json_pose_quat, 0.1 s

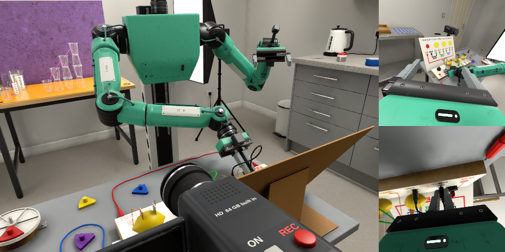R 699 110 54, 81 15 -57, -19 98 0, 11. L 474 323 339, 85 -49 -18, -50 -86 -2, 110. Camera 1319 -284 507, -88 28 -38, 32 95 -3
{"right": {"position": [0.699, 0.110, 0.054], "rotation": [0.462, -0.082, 0.882, 0.044], "gripper": 0.011}, "left": {"position": [0.474, 0.323, 0.339], "rotation": [0.160, 0.741, -0.206, 0.618], "gripper": 0.110}}

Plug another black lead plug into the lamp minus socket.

{"right": {"position": [0.699, 0.110, 0.044], "rotation": [0.457, -0.082, 0.884, 0.042], "gripper": 0.000}, "left": {"position": [0.475, 0.323, 0.339], "rotation": [0.161, 0.741, -0.206, 0.618]}}
